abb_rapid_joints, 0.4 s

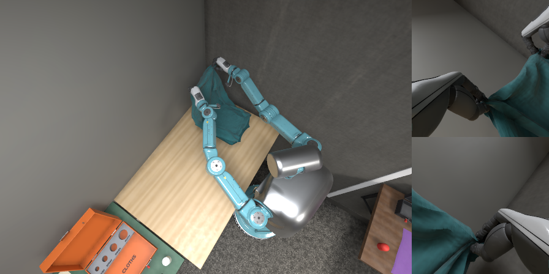R joints 92 9 -8 44 14 -37 -2, 855 -283 396, 76 0 -65, 65 0 76, 0, tips 15 29 123, 21 44 123, 4 44 124. L joints 113 -2 -88 44 27 -35 68, 803 -41 403, 74 -18 -65, -63 15 -76, 0, tips 17 -36 124, 22 -51 126, 4 -46 125. Torso joints 221. Base. Camera 206 435 1385, 30 -29 -91, -72 -69 -2
T_ROB_R: MoveAbsJ [91.7,9.4,-8.0,44.0,14.0,-37.1,-2.3], vmax, fine, tool0;
T_ROB_R: g_MoveTo 0.1;
T_ROB_R: Set_thumb [14.9,28.8,123.5];
T_ROB_R: Set_index [20.6,43.6,123.1];
T_ROB_R: Set_middle [4.4,44.4,124.4];
T_ROB_L: MoveAbsJ [113.4,-1.5,-87.7,44.1,27.3,-35.2,67.8], vmax, fine, tool0;
T_ROB_L: g_MoveTo 0.0;
T_ROB_L: Set_thumb [16.7,-35.9,123.9];
T_ROB_L: Set_index [21.9,-50.9,125.9];
T_ROB_L: Set_middle [3.7,-45.7,125.0];
Set_torso [221.2];
Set_base [0.0,0.0,0.0];

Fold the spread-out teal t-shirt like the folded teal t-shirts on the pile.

T_ROB_R: MoveAbsJ [88.4,9.3,-7.9,43.1,14.8,-34.0,-2.9], vmax, fine, tool0;
T_ROB_R: Set_thumb [20.2,68.6,104.5];
T_ROB_R: Set_index [17.3,20.7,109.1];
T_ROB_R: Set_middle [5.0,33.4,116.7];
T_ROB_L: MoveAbsJ [109.1,-1.3,-87.4,44.3,21.7,-33.9,71.3], vmax, fine, tool0;
T_ROB_L: Set_thumb [21.0,-75.5,102.0];
T_ROB_L: Set_index [17.0,-19.9,108.5];
T_ROB_L: Set_middle [5.8,-32.8,116.7];
Set_base [-0.1,0.0,0.0];
